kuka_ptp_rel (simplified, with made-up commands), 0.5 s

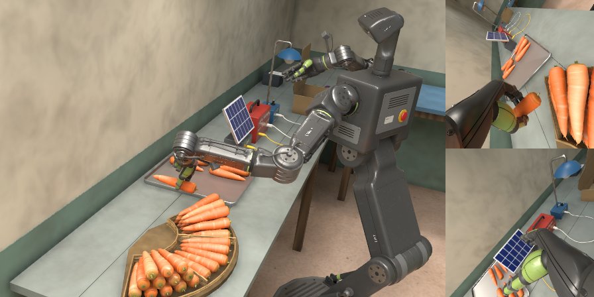R joints 82 33 -62 138 -133 91 -30, 416 10 388, 30 82 -49, 86 -45 -24, 96, tips 15 -12 123, 21 106 124, 4 106 125, -13 107 122, -28 104 102. L joints -39 60 59 73 103 -88 -104, 256 649 140, 26 16 -95, -53 85 0, 25, tips 14 -27 124, 24 -68 125, 6 -66 125, -10 -43 56, -22 -42 50. Torso joints 462. Base. Camera -881 1528 915, 67 -62 -41, -64 -76 9

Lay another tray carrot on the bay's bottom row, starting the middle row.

R: PTP_REL {A1 -0.11, A2 0.10, A3 -0.04, A4 0.03, A5 -0.10, A6 -0.10, A7 -0.03}
L: PTP_REL {A1 -9.44, A2 -1.78, A3 11.47, A4 -8.90, A5 -4.50, A6 -10.46, A7 -8.27}
L: GRIP(10.4)
